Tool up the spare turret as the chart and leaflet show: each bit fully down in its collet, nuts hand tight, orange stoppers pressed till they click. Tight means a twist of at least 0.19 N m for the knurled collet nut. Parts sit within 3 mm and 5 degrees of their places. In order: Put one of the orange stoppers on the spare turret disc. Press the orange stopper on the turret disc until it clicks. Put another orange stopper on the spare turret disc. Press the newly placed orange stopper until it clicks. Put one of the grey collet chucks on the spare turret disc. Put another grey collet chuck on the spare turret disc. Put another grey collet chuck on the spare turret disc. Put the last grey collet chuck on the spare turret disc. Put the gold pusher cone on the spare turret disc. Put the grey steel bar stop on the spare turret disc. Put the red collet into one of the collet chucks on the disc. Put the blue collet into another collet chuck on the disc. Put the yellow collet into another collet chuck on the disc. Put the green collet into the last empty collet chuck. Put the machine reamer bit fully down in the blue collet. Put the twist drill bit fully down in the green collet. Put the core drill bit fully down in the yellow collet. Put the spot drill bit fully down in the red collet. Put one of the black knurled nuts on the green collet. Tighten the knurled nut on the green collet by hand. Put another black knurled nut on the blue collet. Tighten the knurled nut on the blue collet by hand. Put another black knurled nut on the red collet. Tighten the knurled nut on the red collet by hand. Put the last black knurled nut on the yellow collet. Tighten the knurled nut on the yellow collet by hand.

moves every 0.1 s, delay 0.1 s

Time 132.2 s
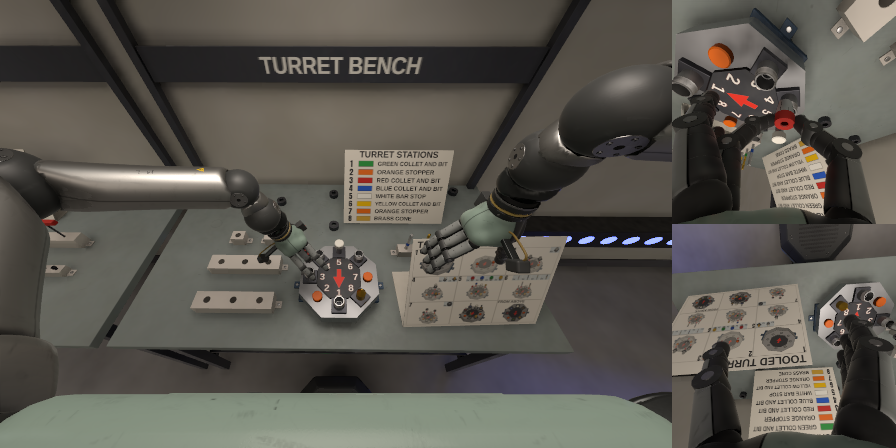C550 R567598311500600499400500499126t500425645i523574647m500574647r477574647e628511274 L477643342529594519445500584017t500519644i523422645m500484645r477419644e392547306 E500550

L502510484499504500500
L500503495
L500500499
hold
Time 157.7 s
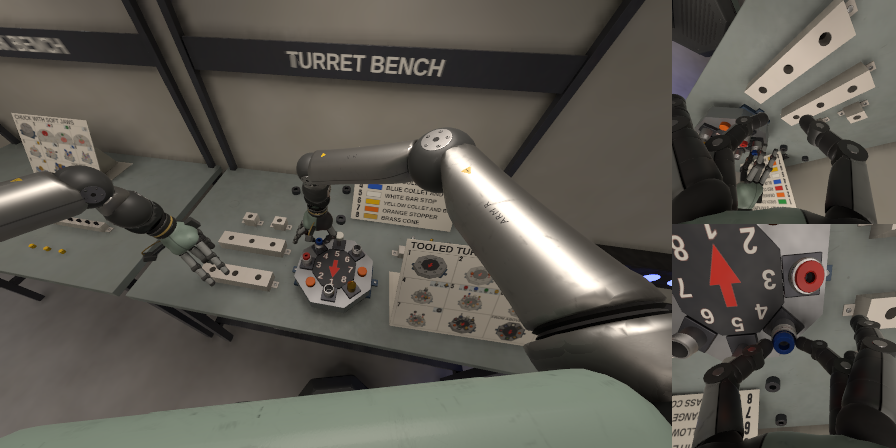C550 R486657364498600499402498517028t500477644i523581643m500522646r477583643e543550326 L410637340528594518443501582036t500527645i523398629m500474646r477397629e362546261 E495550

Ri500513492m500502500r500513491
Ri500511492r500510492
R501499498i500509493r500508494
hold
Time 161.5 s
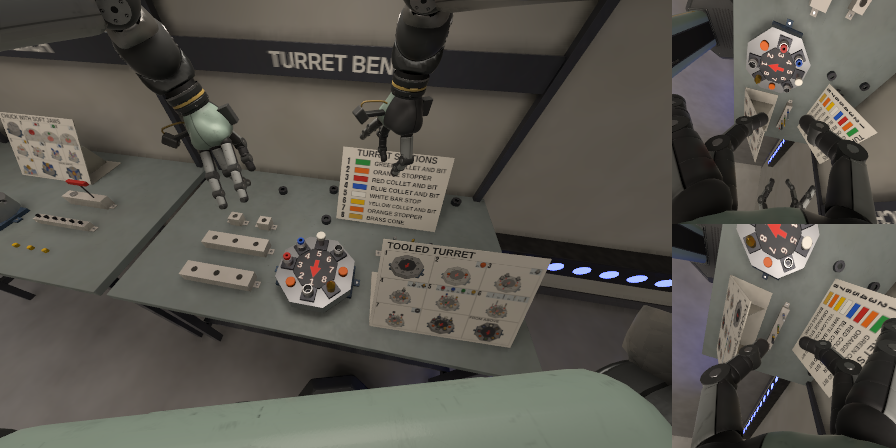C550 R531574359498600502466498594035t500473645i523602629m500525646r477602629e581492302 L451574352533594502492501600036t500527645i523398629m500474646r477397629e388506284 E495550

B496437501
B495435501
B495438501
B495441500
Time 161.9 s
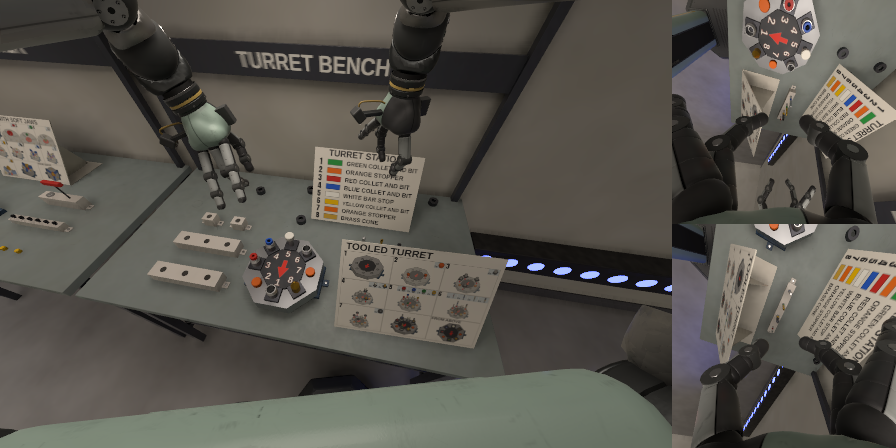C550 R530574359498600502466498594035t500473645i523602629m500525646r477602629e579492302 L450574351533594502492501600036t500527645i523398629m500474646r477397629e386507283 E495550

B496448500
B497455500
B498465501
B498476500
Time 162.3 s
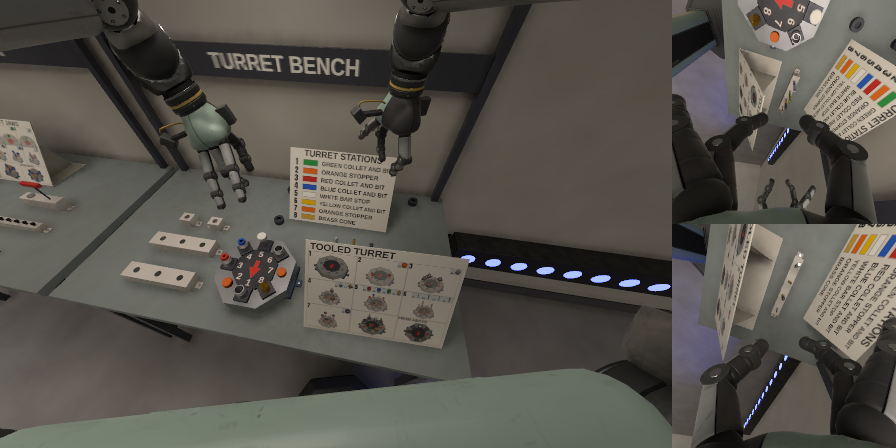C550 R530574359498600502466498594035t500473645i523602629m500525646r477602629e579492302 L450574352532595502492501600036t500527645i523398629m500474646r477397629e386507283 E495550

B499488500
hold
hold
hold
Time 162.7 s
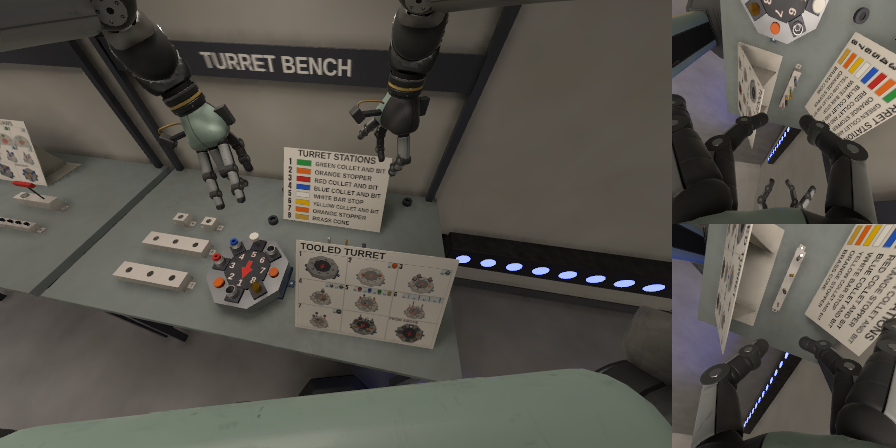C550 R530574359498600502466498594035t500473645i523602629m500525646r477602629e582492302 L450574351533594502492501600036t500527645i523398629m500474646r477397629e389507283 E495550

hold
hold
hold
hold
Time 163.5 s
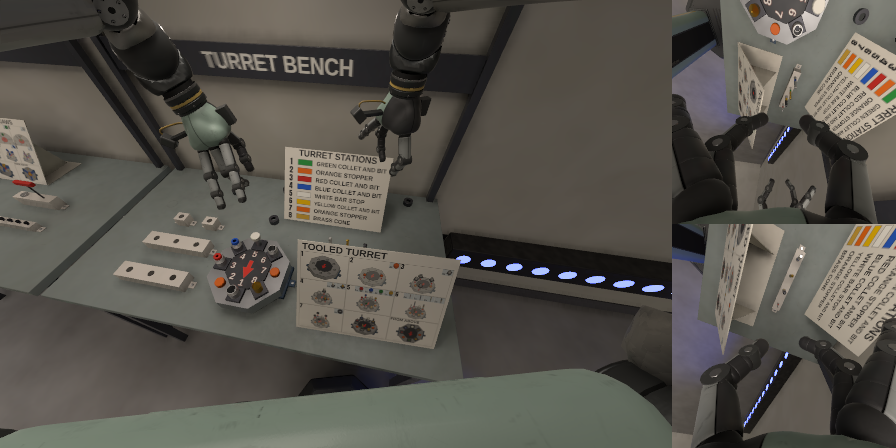C550 R530574359498600502466498594035t500473645i523602629m500525646r477602629e583492302 L450574352533594502492501600036t500527645i523398629m500474646r477397629e390507283 E495550

R501507499e498508502 L501506499e502508502
R501512498e497514501 L501512498e502514502
R501516498e497519501 L501516498e503518502
R500519499e498521502 L500519499e502520502
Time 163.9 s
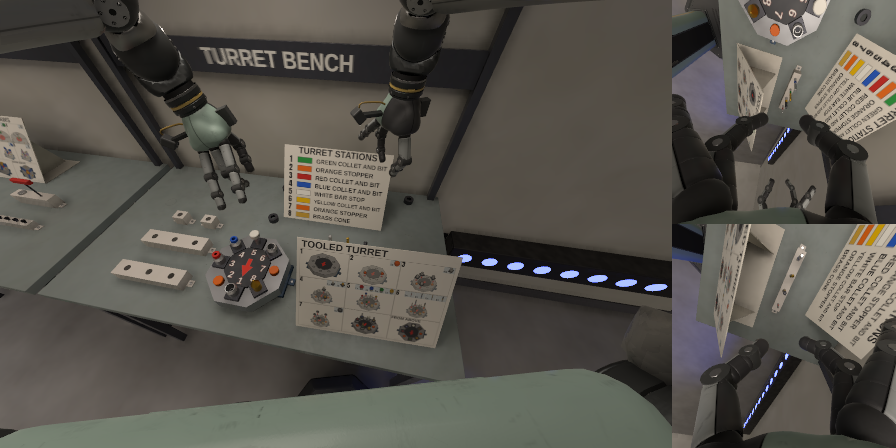C550 R530574359498600502466498594035t500473645i523602629m500525646r477602629e582491302 L450574351533594502492501600036t500527645i523398629m500474646r477397629e390506283 E495550

R500524499e499524503 L500523499e501523503
R501526499e499525504 L500526499e501524503
R501522499e498523503 L501523499e501522503
R500520498e498521502 L501520498e502521502
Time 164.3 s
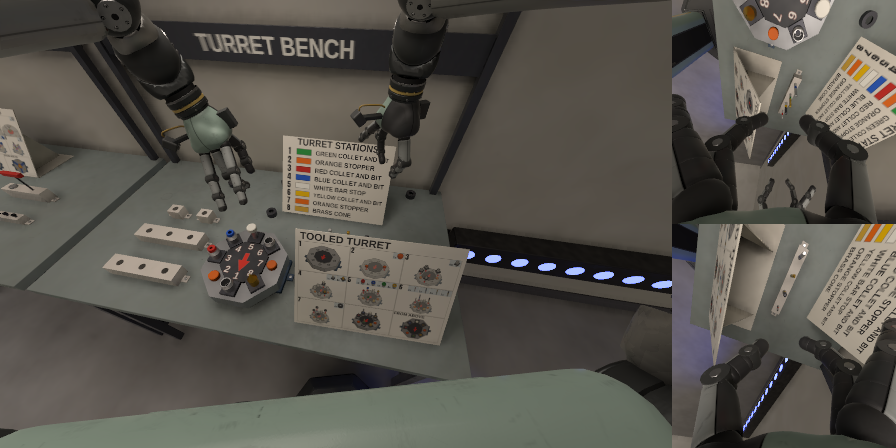C550 R530576359498600502466498594035t500473645i523602629m500525646r477602629e583491302 L450576352533594502492501600036t500527645i523398629m500474646r477397629e390506284 E495550

R500519498e498521502 L501518498e502520502
R501519498e497521501 L500518498e502520502
R501519499e497522501 L500520499e502521502
R500520499e497522502 L501521499e502522503
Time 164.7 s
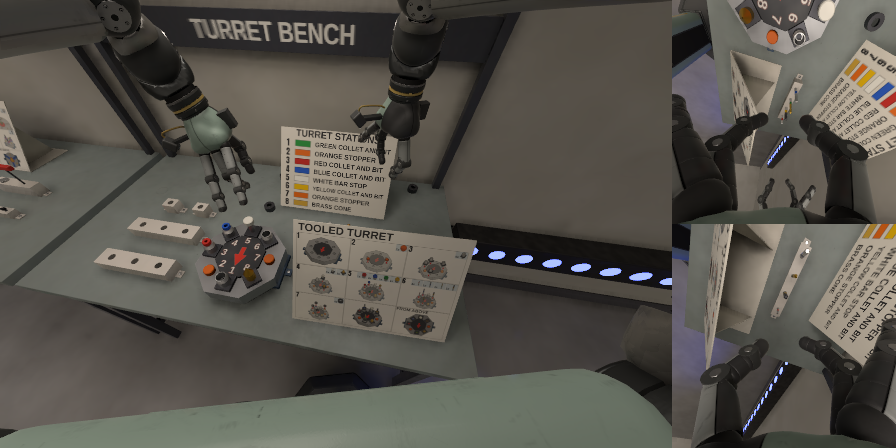C550 R530576359498600502466498594035t500473645i523602629m500525646r477602629e583491303 L450576352533594502492501600036t500527645i523398629m500474646r477397629e389506284 E495550

R500520499e498522502 L501520499e502522503
R501521499e498522502 L501520499e502521502
R501520499e498522502 L500519499e502520502
R501518498e498521501 L500518498e502520502
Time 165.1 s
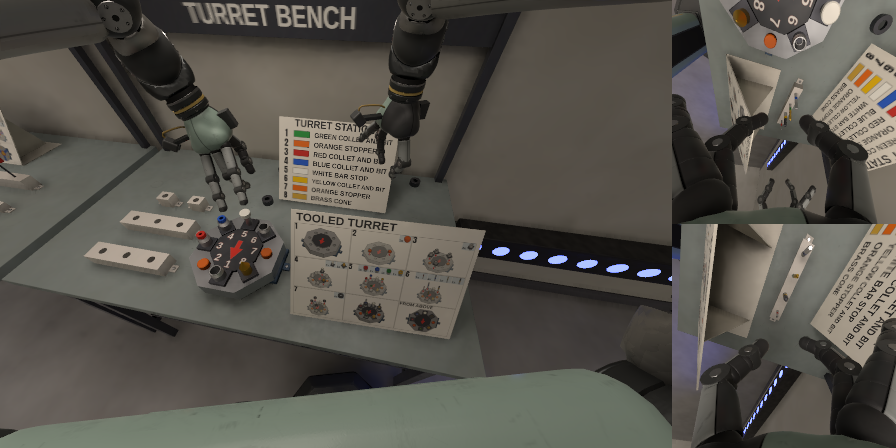C550 R530576359498600502466498594035t500473645i523602629m500525646r477602629e583491303 L450576352533594502492501600036t500527645i523398629m500474646r477397629e389506284 E495550

R500519498e498521501 L501519498e502520502
R500520499e498522502 L501520498e502521502
R500520499e498522502 L500520499e502521503
R500520499e498521502 L500520500e502521503
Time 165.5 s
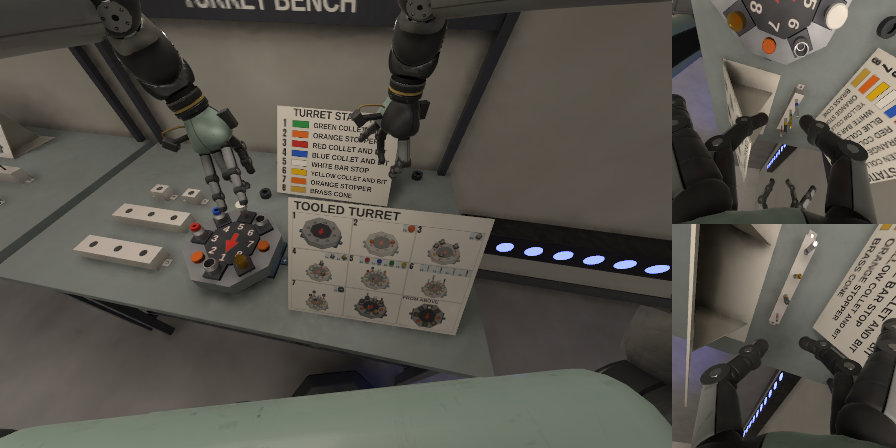C550 R530576359498600502466498594035t500473645i523602629m500525646r477602629e583491303 L450576352533594502492501600036t500527645i523398629m500474646r477397629e389506284 E495550

R501519499e497520501 L501518499e502520502
R501518499e498520501 L501518499e502520502
R501519498e498521502 L501519498e502520502
R500519498e498521502 L500519498e502520502
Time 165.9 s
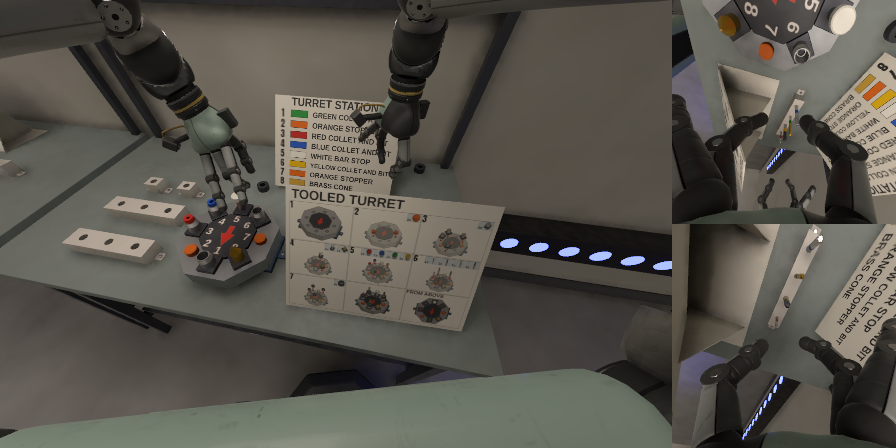C550 R530576359498600502466498594035t500473645i523602629m500525646r477602629e583493303 L450576352533594502492501600036t500527645i523398629m500474646r477397629e389508284 E495550

R500518499e498521501 L500518499e502520502
R500519499e497521501 L500519499e502521502
R501517499e497520500 L501517499e503520502
R501513499e497518500 L501513499e503516501
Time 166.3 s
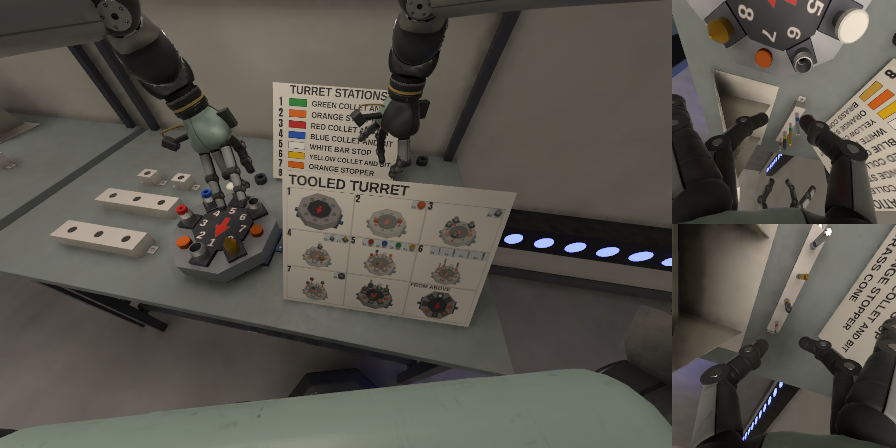C550 R530575359498600502466498594035t500473645i523602629m500525646r477602629e583492302 L450575352533594502492501600036t500527645i523398629m500474646r477397629e390507284 E495550

R501508499e497512501 L501508498e503511501
R500503498 L500503498
hold
L500500499
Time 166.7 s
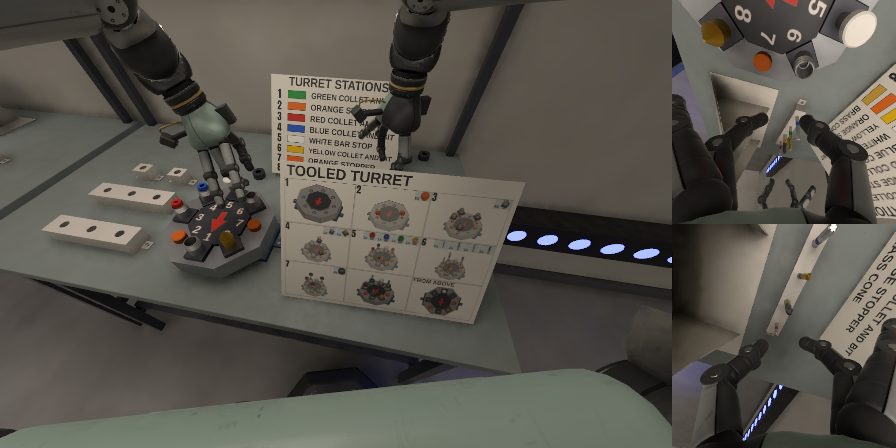C550 R530574359498600502466498594035t500473645i523602629m500525646r477602629e582492302 L450574352533594502492501600036t500527645i523398629m500474646r477397629e390507283 E495550

hold
hold
R508503505501504504500t500499500m500501500
R515507512502508509500t500498500m500502500
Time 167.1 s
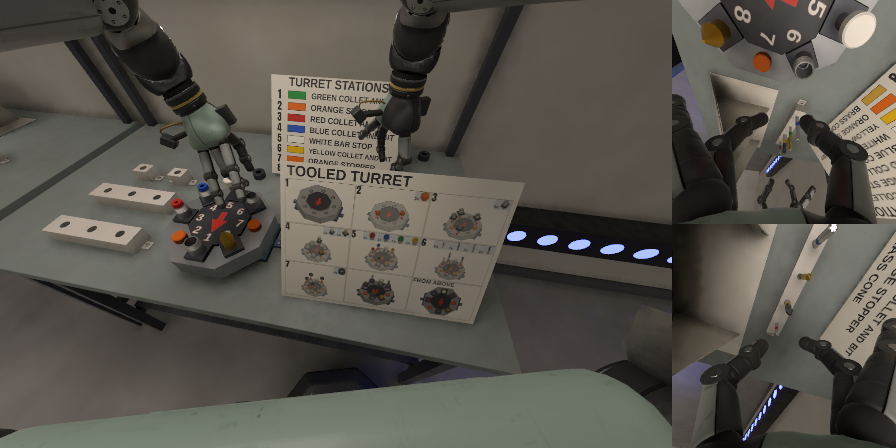C550 R531575360496600502468497595035t500473645i523602629m500525646r477602629e585493302 L450574352533594502492501600036t500527645i523398629m500474646r477397629e390507284 E495550

R521509517502510512500
R523510518503511513500
R522510519503511513500
R521511518503511513500e535531499
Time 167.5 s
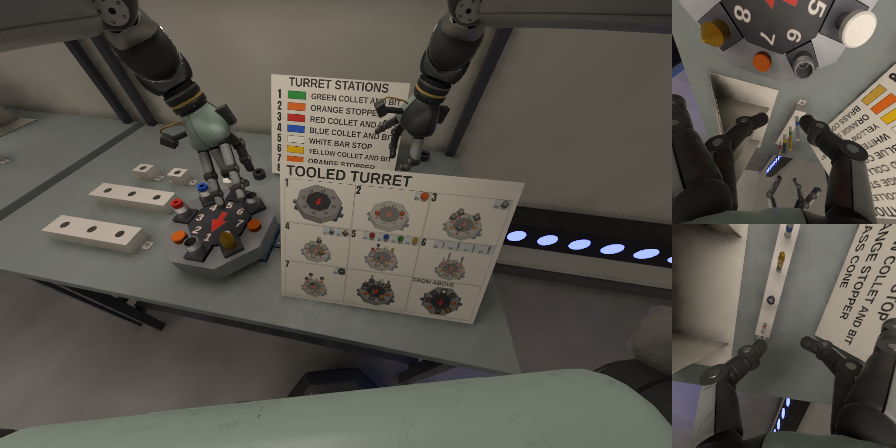C550 R539579368479597507485489598038t500471645i523602629m500527646r477602629e600502302 L450574352533594502492501600036t500527645i523398629m500474646r477397629e389507284 E495550

R522511519503512514500e535534498
R522511520504512514500e531530495
R521511521504511513500
R521513521504512513500
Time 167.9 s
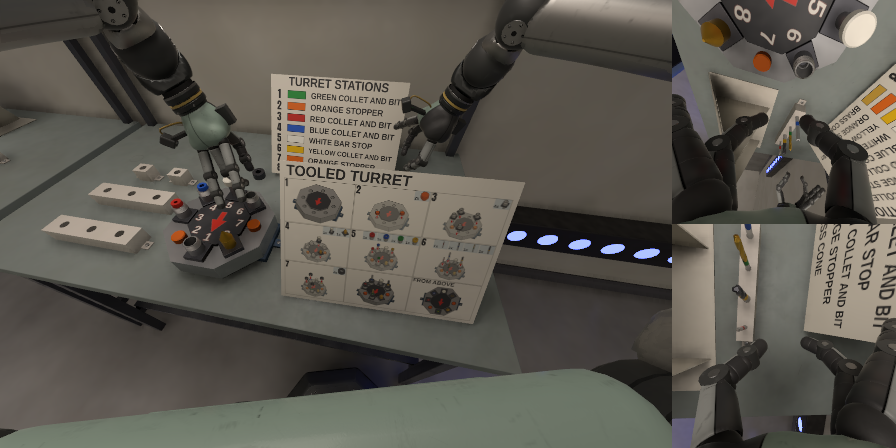C550 R548584378462591517505484599038t500471645i523602629m500527646r477602629e614515300 L450574352533594502492501600036t500527645i523398629m500474646r477397629e390507284 E495550

R520513521504511513500
R520514522504511514500
R518516524505511514500
R517517526505511514500
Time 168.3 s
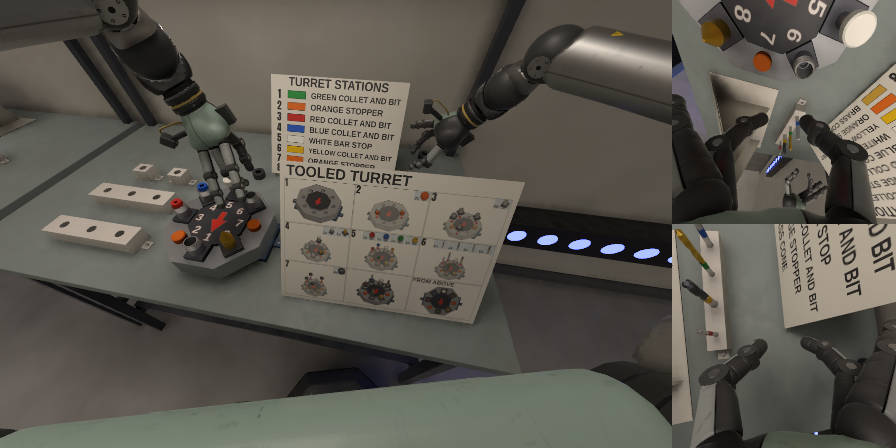C550 R556590389448580529525482595038t500471645i523602629m500527646r477602629e623527297 L450574352533594502492501600036t500527645i523398629m500474646r477397629e390507284 E495550

R515517529505511514500
R513519531505511514500e505524502
R510520533506511514500
R506520535506511513500
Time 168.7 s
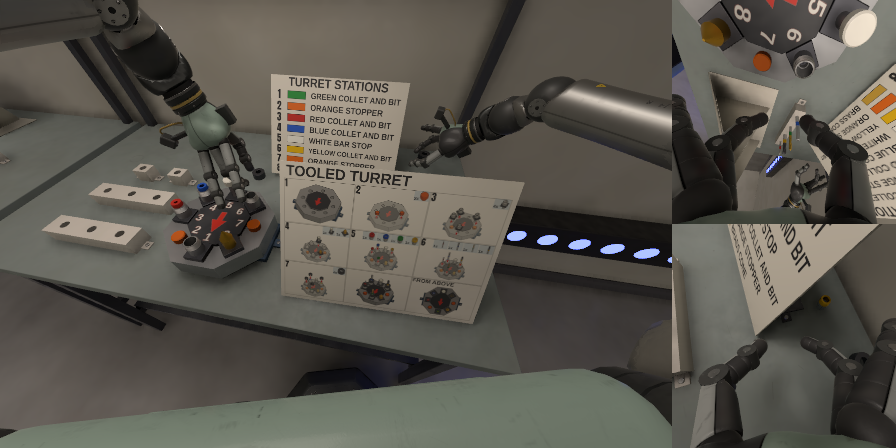C550 R562599403439566543544483588038t500471645i523602629m500527646r477602629e626538297 L450574352533594502492501600036t500527645i523398629m500474646r477397629e389507284 E495550

R500521539505511514500
R492519541504509514500
R484518539502508512500e476539526
R477513535501507510500e472537525
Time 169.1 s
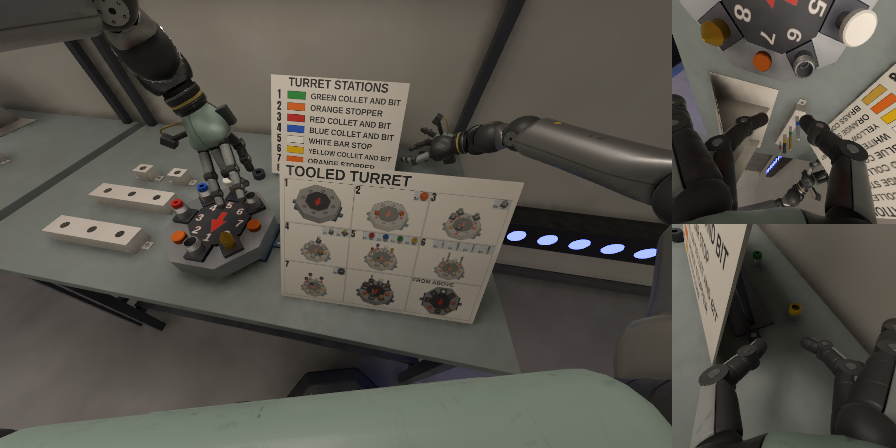C550 R559607421434552555559489580038t500471645i523602629m500527646r477602629e619551305 L450574352533594502492501600036t500527645i523398629m500474646r477397629e389507283 E495550

R475509529500505508500e470529524
R475504524499503507500e467524523
R477504520498501506500e465518522
R480503518497501504500e463511521
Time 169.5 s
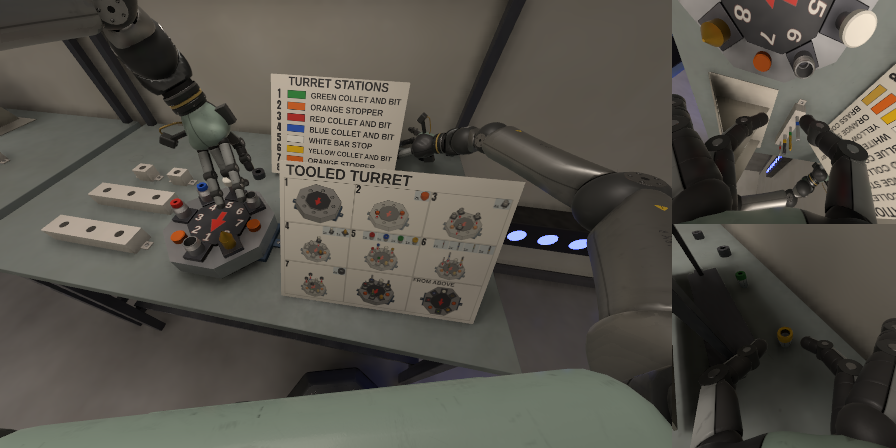C550 R551610431432546557563497577038t500471645i523602629m500527646r477602629e610560312 L450574352533594502492501600036t500527645i523398629m500474646r477397629e390507283 E495550

R488501510498501502500
R495499502
hold
hold
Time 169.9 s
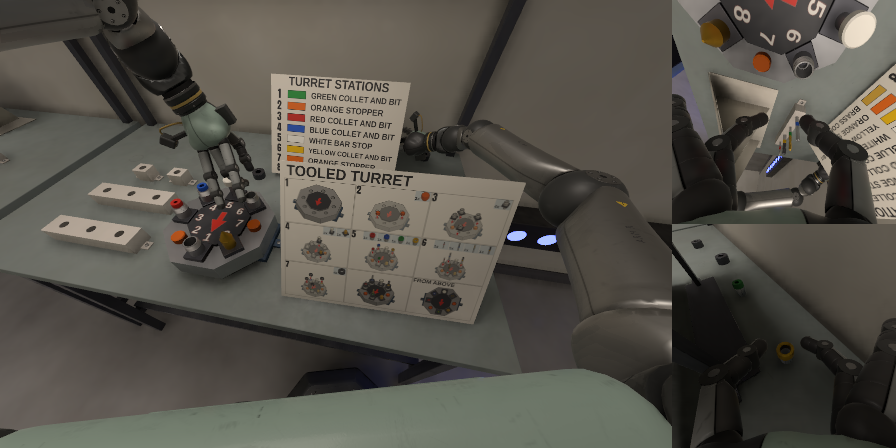C550 R547611435431545557564500577038t500471645i523602629m500527646r477602629e601563317 L450574351533594502492501600036t500527645i523398629m500474646r477397629e390507283 E495550

hold
hold
R498499498
R498499498
hold
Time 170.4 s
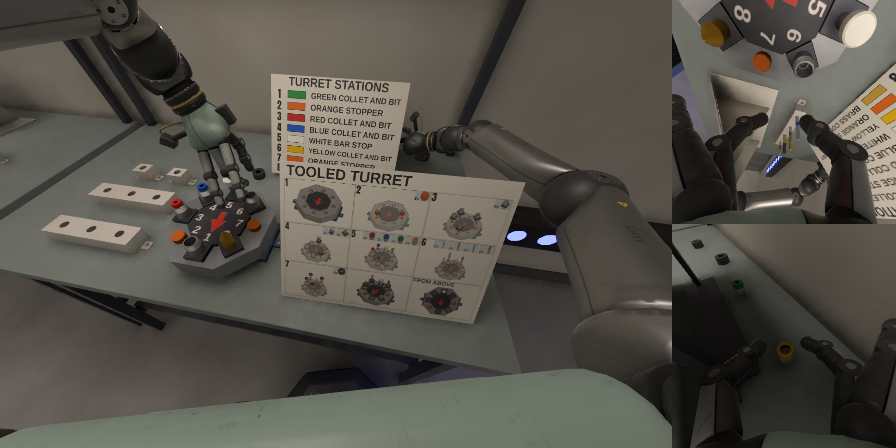C550 R547611435431545557564500577038t500471645i523602629m500527646r477602629e601563317 L450574352533594502492501600036t500527645i523398629m500474646r477397629e390507283 E495550

R499499499
hold
hold
R500505501500496500500t500501500m500499500
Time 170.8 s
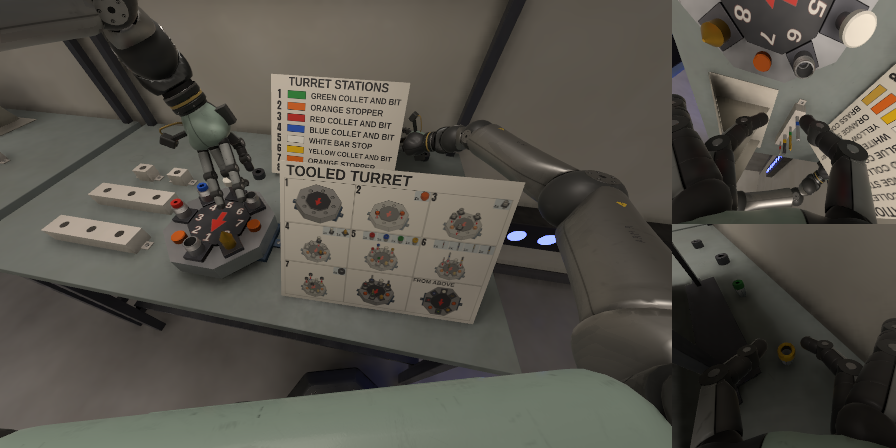C550 R546611436431545557564500577038t500471645i523602629m500527646r477602629e600563317 L450574351533594502492501600036t500527645i523398629m500474646r477397629e390507283 E495550

R499512502500493500500t500505499i500498501m500493499r500498501
R498515502500493500500t500502500i500500499m500499500r500501500
R499512500501494499500t500504499i500501500m500495499r500501500e461505514
R500505498t500499500m500502500
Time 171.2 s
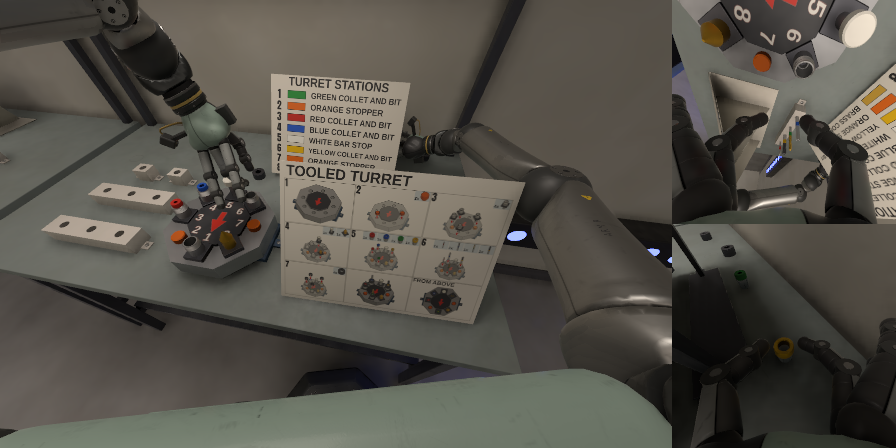C550 R546617437426545550556500583032t500474645i523602629m500524646r477603629e587564322 L450574351533594502492501600036t500527645i523398629m500474646r477397629e390507283 E495550

R499500497500499500500i500501500
Rm500502501
Rr500502498
Rt500501500m500499500r500502498
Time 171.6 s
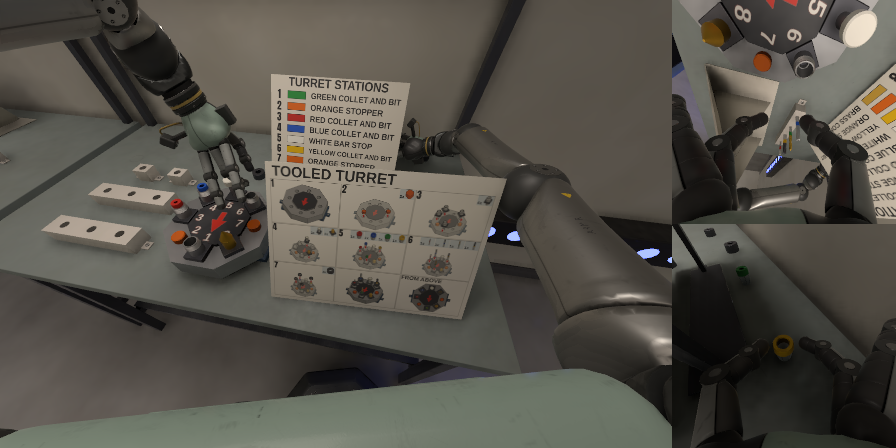C550 R546617437426545549555500584034t500473645i523603629m500525647r477601631e585564323 L450574351533594502492501600036t500527645i523398629m500474646r477397629e389507283 E495550

Rt500505500m500496500
Rt500508500m500492500
Rm500495500
Rm500495500
Rt500501500m500498500
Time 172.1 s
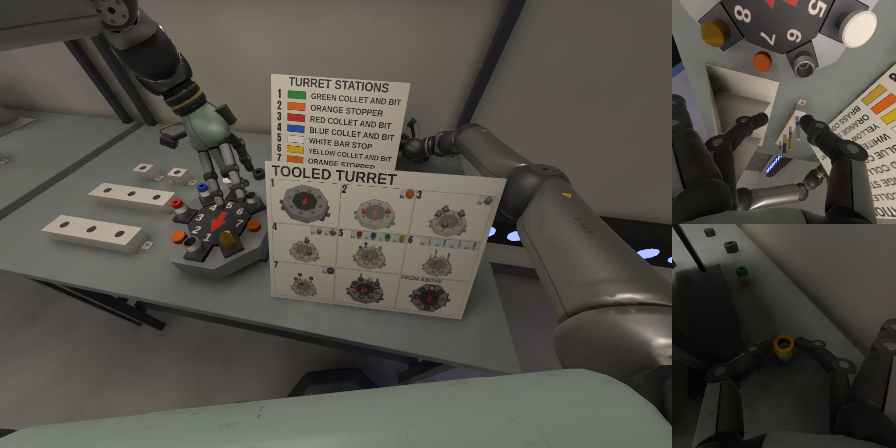C550 R546617437426545549555500584023t500479645i523603629m500520647r477600631e585564323 L450574351533594502492501600036t500527645i523398629m500474646r477397629e390507283 E495550

Rt500512496i500498502m500480492r500500499
Rt500524489i500495504m500463480r500498502
Rt500531483i500492506m500456471r500495504
Rt500529484i500494505m500459474r500494504
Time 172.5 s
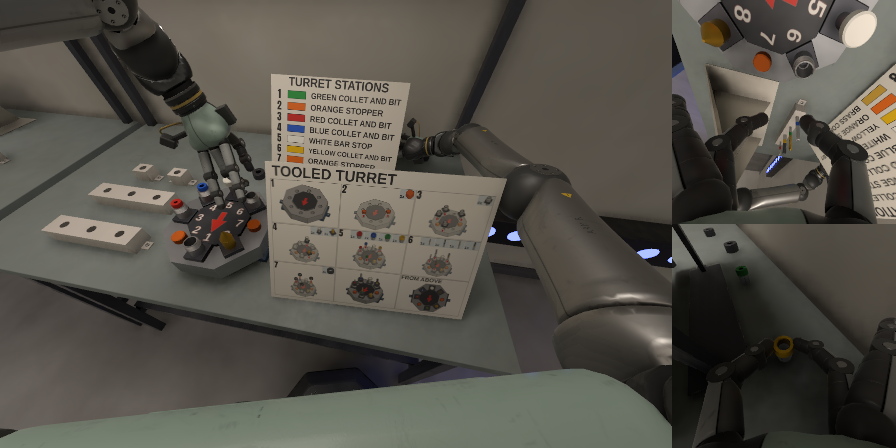C550 R546617437426545549555500584018t500481644i523597634m500516646r477597634e585564323 L450574351533594502492501600036t500527645i523398629m500474646r477397629e390507283 E495550

Rt500529485i500494505r500494504
Rt500528486i500493505r500493504
Rt500523490m500465481r500493504
Rt500517493i500494504m500473487r500493504
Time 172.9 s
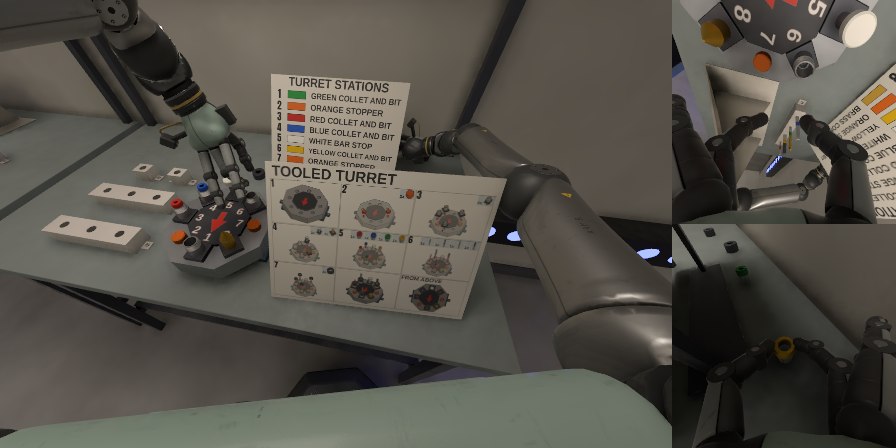C550 R546617437426545549555500584017t500482644i523591639m500517646r477589639e585564323 L450574351533594502492501600036t500527645i523398629m500474646r477397629e390507283 E495550

Rt500512496i500494504m500479492r500493504
R500498496i500495503m500479491r500493504
R500498495i500499501r500493503
hold
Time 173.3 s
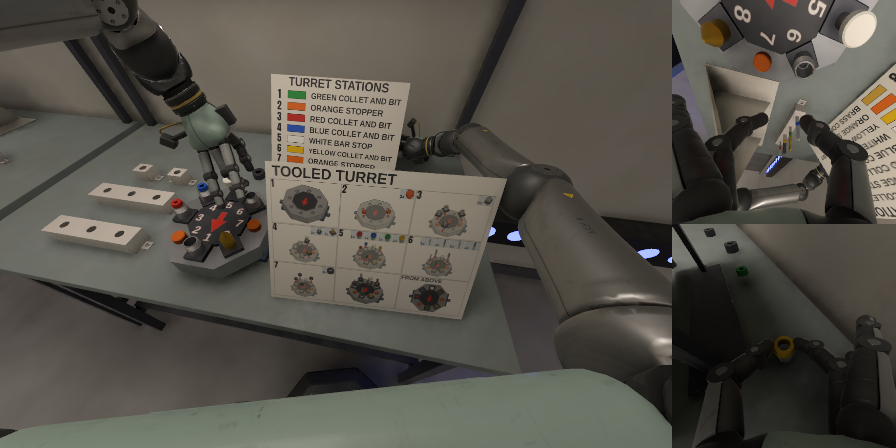C550 R546617437426545549555500584019t500481644i523584643m500517646r477581644e586564323 L450574351533594502492501600036t500527645i523398629m500474646r477397629e390507283 E495550

hold
Ri500502498m500480492
hold
Rt500506498i500501499m500490496
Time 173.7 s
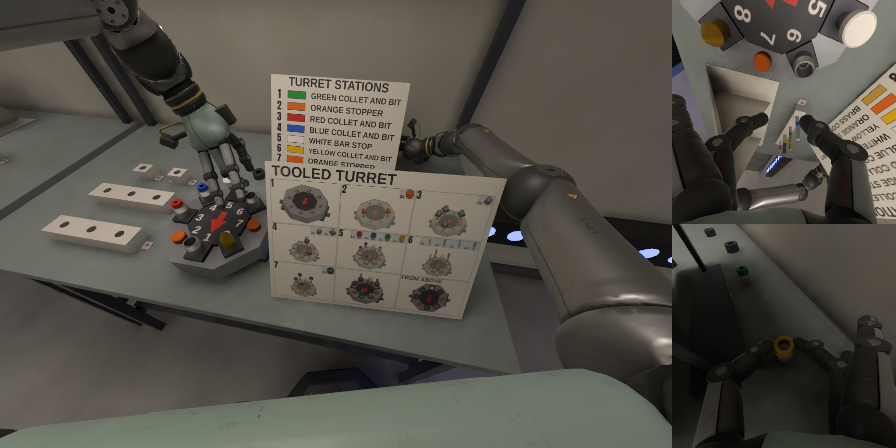C550 R546617436426545549555500584019t500481644i523586642m500517646r477577645e587564323 L450574351533594502492501600036t500527645i523398629m500474646r477397629e390507283 E495550

Rt500499500i500500501m500499500
Rm500501500
Ri500498502
Rt500499500i500499501
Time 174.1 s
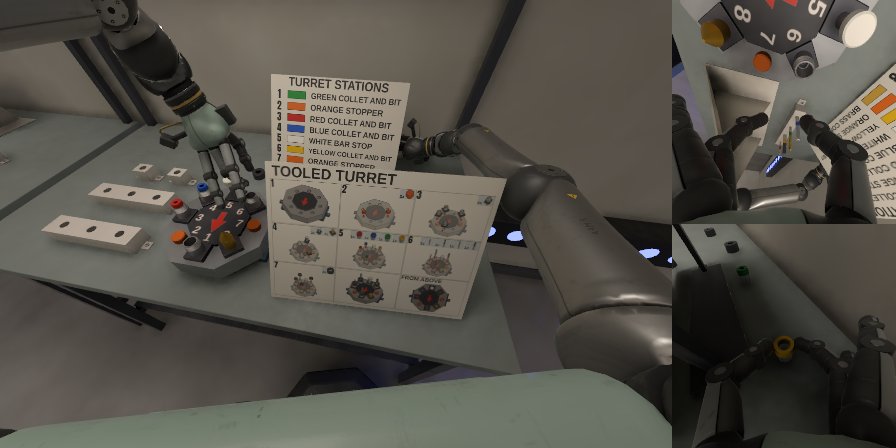C550 R546617436426545549555500584023t500479645i523587641m500519647r477577645e587564323 L450574351533594502492501600036t500527645i523398629m500474646r477397629e390507283 E495550

Ri500501500m500501500r500502499
Rt500495500i500502499m500505500r500503499
Rt500493500i500506496m500507500r500514493
Rt500495500i500511492m500505500r500517491
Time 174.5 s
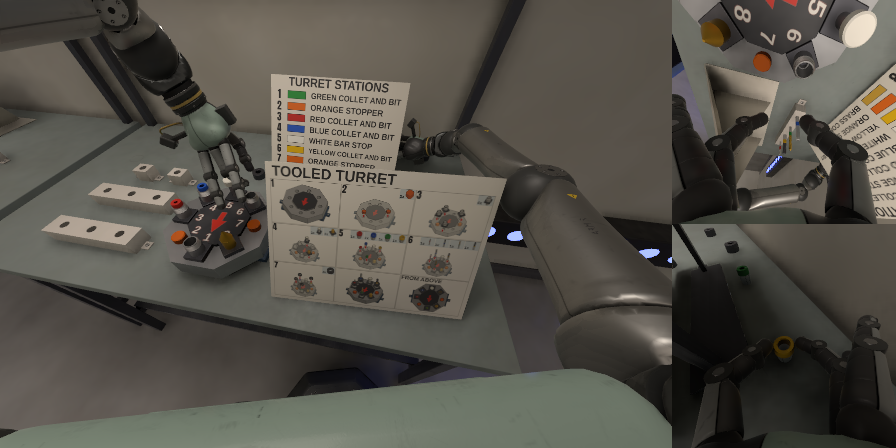C550 R546617436426545549555500584028t500476645i523587641m500522647r477580644e587564323 L450574351533594502492501600036t500527645i523398629m500474646r477397629e390507283 E495550

Rt500498500i500508494m500502500r500516490
Rr500510492
Ri500504497
Rr500504497
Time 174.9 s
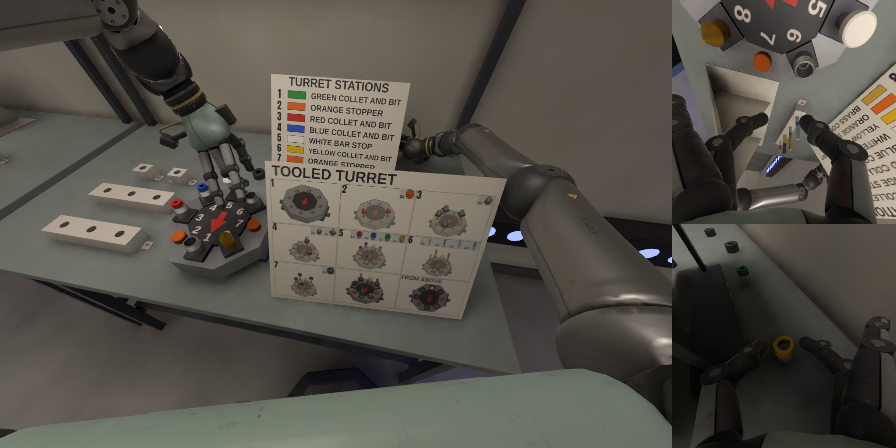C550 R546617436426545549555500584035t500473645i523594636m500525647r477596635e587564323 L450574351533594502492501600036t500527645i523398629m500474646r477397629e390507283 E495550

Ri500504497
Ri500504496
R501498497i500504496r500504496
R502498495r500504496
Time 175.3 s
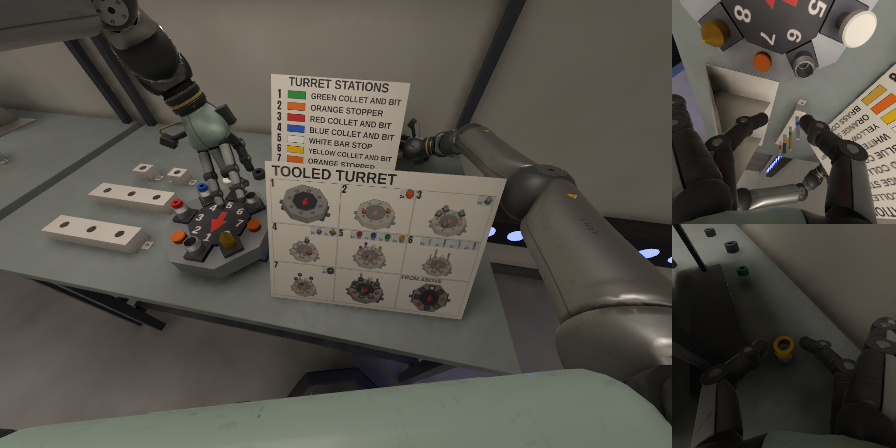C550 R546617436426545549555500584035t500473645i523597634m500525647r477599632e587564323 L450574351533594502492501600036t500527645i523398629m500474646r477397629e390507283 E495550

R502498494i500502498
Ri500503498r500502498
R500499497
hold
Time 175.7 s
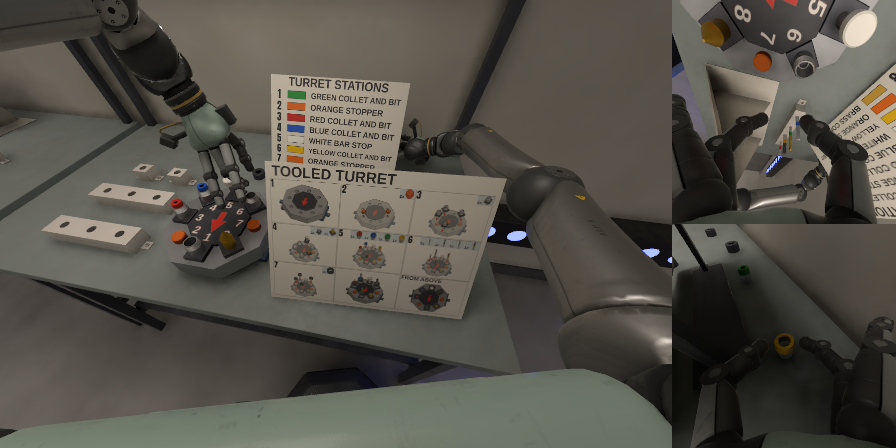C550 R547617436426545549555500584035t500473645i523597634m500525647r477597634e589564322 L450574351533594502492501600036t500527645i523398629m500474646r477397629e389507283 E495550

Ri500504497r500505495
Ri500504496
Rt500501500i500504496m500498500
Rt500505500m500495500
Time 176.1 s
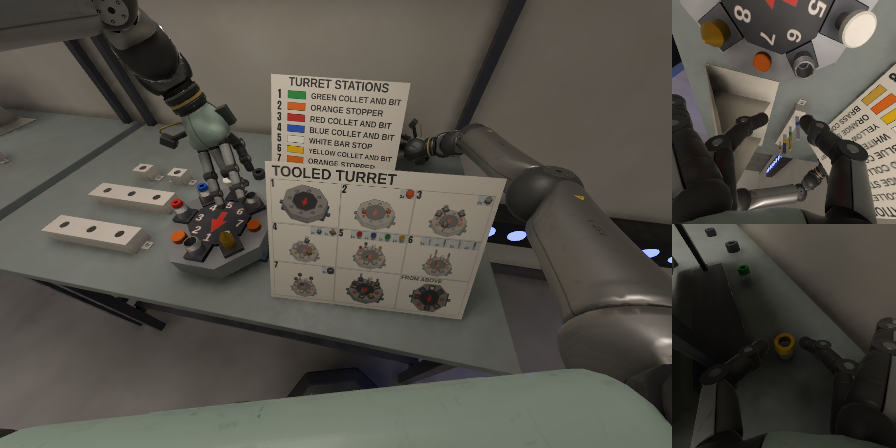C550 R547617436426545549555500584034t500473645i523600631m500525647r477598633e589564322 L450574351533594502492501600036t500527645i523398629m500474646r477397629e390507283 E495550

Rt500508500m500495500
Rt500504500i500501499m500495500
Rt500504500m500495500
Rt500504500m500494500
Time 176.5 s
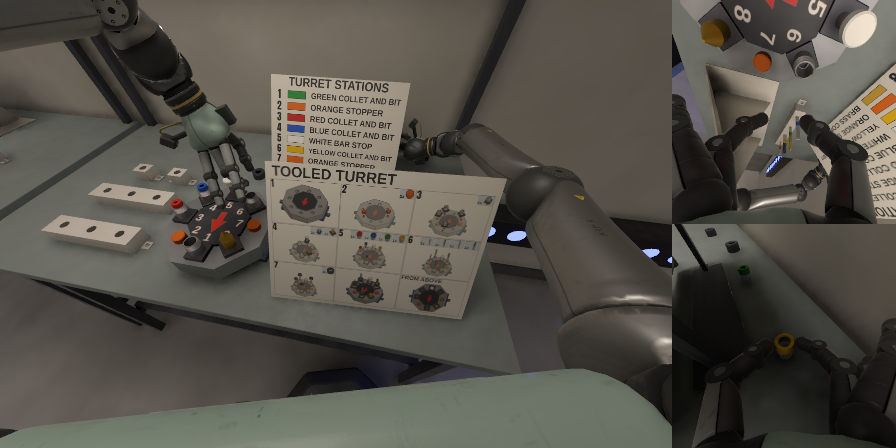C550 R547617436426545549555500584023t500479645i523602629m500519647r477598633e589564322 L450574351533594502492501600036t500527645i523398629m500474646r477397629e390507283 E495550

Rt500504500m500499499
Rt500506498i500499501m500490496r500504496
Rt500517493i500497503m500472487r500502499
Rt500526487i500494505m500460476r500498501
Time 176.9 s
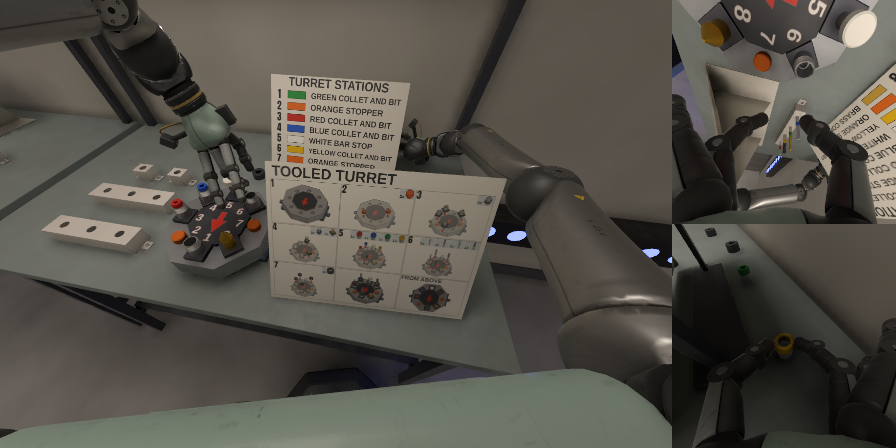C550 R547617435426545549555500584019t500481645i523602629m500518646r477598633e589564322 L450574351533594502492501600036t500527645i523398629m500474646r477397629e390507283 E495550

Ri500494505r500495504
Ri500494505m500463479r500494505
Rt500524488i500494505m500465480r500493505
Rt500523489i500493505m500466481
